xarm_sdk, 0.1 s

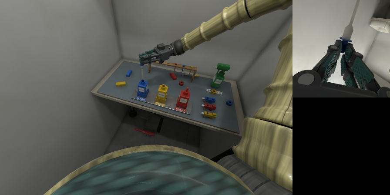R 681 -127 306, -18 98 -9, -98 -18 0, 10. Camera 126 -18 643, 63 -14 -76, -22 -97 0
arm.set_servo_cartesian([680.8, -127.2, 306.2, 178.3, 84.8, -81.5])
arm.set_gripper_position(76)

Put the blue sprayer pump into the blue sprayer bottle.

arm.set_servo_cartesian([681.9, -128.0, 286.9, 178.1, 84.8, -81.8])
arm.set_gripper_position(0)
